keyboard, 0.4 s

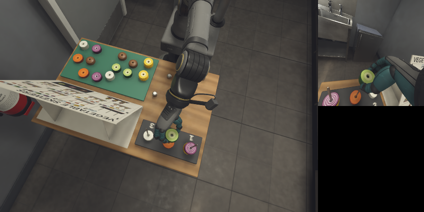R 44 494 86, 22 92 -32, -82 0 -57, 35, tips 13 14 104, 18 62 105, 4 61 106. Base. Camera 690, 1 94 34, 100 -1 0

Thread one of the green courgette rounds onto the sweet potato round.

> d1 f24 x14
